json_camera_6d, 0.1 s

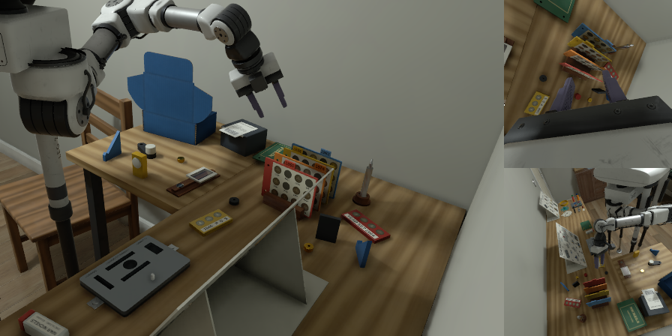R 47 -148 965, 40 66 64, 91 -39 -16, 50. Base. Camera 606, 9 -88 -48
{"arm": {"position": [0.047, -0.148, 0.965], "rotation": [-0.141, -0.643, 0.753, 0.906, -0.391, -0.164], "gripper": 0.050}, "base": [0.000, 0.000, 0.000]}

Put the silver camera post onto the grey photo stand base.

{"arm": {"position": [0.100, -0.128, 0.965], "rotation": [-0.032, -0.665, 0.747, 0.902, -0.341, -0.265], "gripper": 0.050}, "base": [0.000, 0.000, 0.000]}
